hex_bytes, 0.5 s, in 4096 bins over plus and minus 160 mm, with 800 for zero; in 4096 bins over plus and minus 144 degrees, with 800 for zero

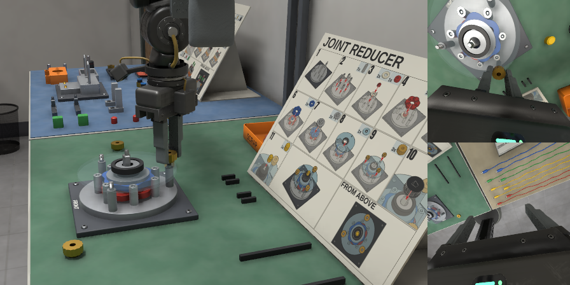R -10 28 303, 0 100 0, 15 0 -99, 110. L -74 315 817, 0 100 0, 52 0 86, 27. Base. Camera 398, 0 34 94, 100 -1 0

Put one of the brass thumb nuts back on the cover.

8008008008008008000007FE7FD8037FD7FEB32FE3800800800
